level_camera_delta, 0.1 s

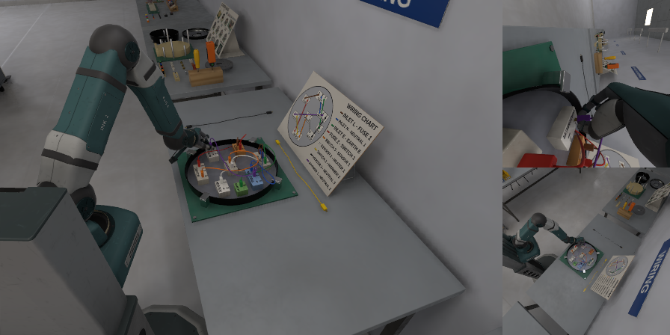R -161 700 959, 60 75 28, -27 -13 95, 0, tips 12 39 123, 21 59 126, 7 45 63. Base. Camera 766, 0 65 76, 100 0 0

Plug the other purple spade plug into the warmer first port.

R500509498504503503500t508517493i499478490 B500500500
